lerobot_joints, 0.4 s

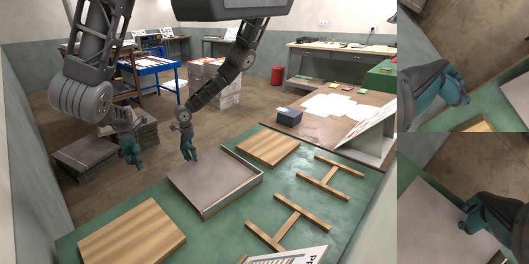R joints 20 3 -87 55 37 -61 62, 164 38 865, -76 -5 -65, 65 5 -76, 11, tips 16 40 122, 23 69 125, 7 63 124, -10 42 57. L joints -2 34 -40 83 29 -68 30, 249 270 906, -69 5 -72, -72 -2 69, 20, tips 15 -22 124, 15 -71 126, 6 -44 74, -10 -40 66. Torso joints 723. Base. Camera -438 484 1465, 67 -53 -51, -64 -77 -4
{"right_j1.pos": 19.7, "right_j2.pos": 2.7, "right_j3.pos": -87.0, "right_j4.pos": 55.2, "right_j5.pos": 37.5, "right_j6.pos": -61.0, "right_j7.pos": 61.9, "right_grip.pos": 11, "right_thumb_x.pos": 15.5, "right_thumb_y.pos": 40.0, "right_thumb_z.pos": 121.6, "right_index_x.pos": 23.5, "right_index_y.pos": 68.6, "right_index_z.pos": 125.3, "right_middle_x.pos": 6.7, "right_middle_y.pos": 62.8, "right_middle_z.pos": 124.5, "right_ring_x.pos": -9.9, "right_ring_y.pos": 42.0, "right_ring_z.pos": 56.6, "left_j1.pos": -2.4, "left_j2.pos": 34.0, "left_j3.pos": -39.7, "left_j4.pos": 82.7, "left_j5.pos": 28.6, "left_j6.pos": -68.2, "left_j7.pos": 29.8, "left_grip.pos": 21, "left_thumb_x.pos": 15.0, "left_thumb_y.pos": -22.3, "left_thumb_z.pos": 124.0, "left_index_x.pos": 15.0, "left_index_y.pos": -71.1, "left_index_z.pos": 125.6, "left_middle_x.pos": 6.2, "left_middle_y.pos": -43.7, "left_middle_z.pos": 74.5, "left_ring_x.pos": -10.0, "left_ring_y.pos": -40.5, "left_ring_z.pos": 65.9, "t1.pos": 723.0, "forward.pos": 0.0, "left.pos": 0.0, "turn_left.pos": 0.0}

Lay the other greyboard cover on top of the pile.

{"right_j1.pos": 20.1, "right_j2.pos": 4.6, "right_j3.pos": -88.0, "right_j4.pos": 59.0, "right_j5.pos": 30.3, "right_j6.pos": -59.3, "right_j7.pos": 67.7, "right_grip.pos": 37, "right_thumb_x.pos": 15.0, "right_thumb_y.pos": 22.1, "right_thumb_z.pos": 124.3, "right_index_x.pos": 23.4, "right_index_y.pos": 72.2, "right_index_z.pos": 125.1, "right_middle_x.pos": 6.1, "right_middle_y.pos": 72.0, "right_middle_z.pos": 125.7, "right_ring_x.pos": -9.9, "right_ring_y.pos": 39.8, "right_ring_z.pos": 65.7, "left_j1.pos": -2.4, "left_j2.pos": 34.0, "left_j3.pos": -39.7, "left_j4.pos": 82.8, "left_j5.pos": 28.6, "left_j6.pos": -68.2, "left_j7.pos": 29.8, "left_grip.pos": 21, "left_thumb_x.pos": 15.2, "left_thumb_y.pos": -22.2, "left_thumb_z.pos": 124.1, "left_index_x.pos": 14.9, "left_index_y.pos": -71.2, "left_index_z.pos": 125.6, "left_middle_x.pos": 6.2, "left_middle_y.pos": -43.6, "left_middle_z.pos": 74.4, "left_ring_x.pos": -10.0, "left_ring_y.pos": -40.3, "left_ring_z.pos": 65.5, "t1.pos": 722.9, "forward.pos": 0.0, "left.pos": 0.0, "turn_left.pos": 0.0}
